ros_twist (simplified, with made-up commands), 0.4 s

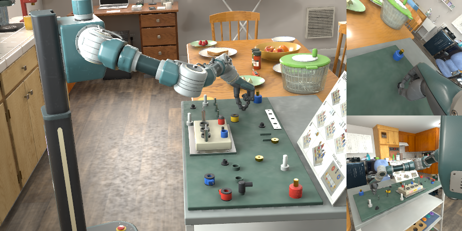R 662 -92 836, 0 0 -100, 100 0 0, 4, tips 15 34 125, 15 61 126, 6 44 74, -10 40 66, -22 39 60. Base. Camera -216 -1800 1548, 29 88 -36, 94 -33 -5

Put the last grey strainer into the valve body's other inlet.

twist: {linear: {x: 0.001, y: 0.001, z: 0.035}, angular: {x: 0.00, y: 0.00, z: 0.00}}
gripper: {position: 0.000}
thumb: {thumb_x: 0.001, thumb_y: 0.017, thumb_z: -0.005}
index: {index_x: 0.004, index_y: -0.016, index_z: -0.005}
middle: {middle_x: 0.000, middle_y: 0.001, middle_z: -0.010}
ring: {ring_x: 0.000, ring_y: 0.000, ring_z: -0.010}
little: {little_x: 0.002, little_y: 0.000, little_z: -0.008}
cmd_vel: {linear: {x: 0.000, y: 0.000}, angular: {z: 0.000}}
